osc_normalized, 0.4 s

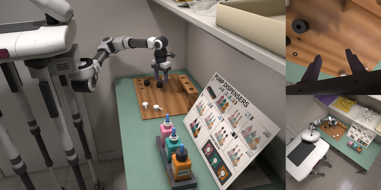R 668 94 118, 0 0 -100, 58 -81 0, 57. Base. Camera 406 -1011 703, 11 85 -52, 98 -17 -6

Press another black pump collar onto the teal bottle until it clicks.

[0.067, 0.552, -0.169, 0.000, 0.000, 0.000, -0.03, 0.000, 0.000, 0.000]
